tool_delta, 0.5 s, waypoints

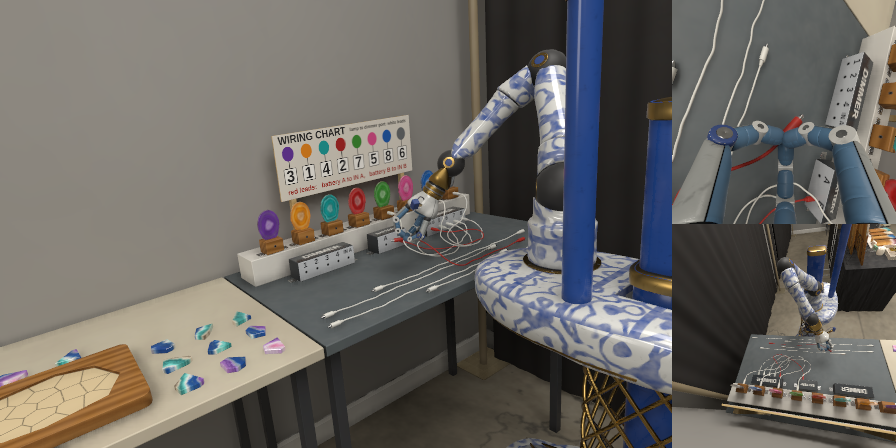R 150 415 1272, -58 81 2, -38 -30 87, 1, tips 0 -8 133, 5 3 130, -8 7 134. Base. Camera 1347, -3 26 96, 99 11 0

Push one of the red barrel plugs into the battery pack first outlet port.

R433580514464483554503t500515488i486491487m519487481 B500500500
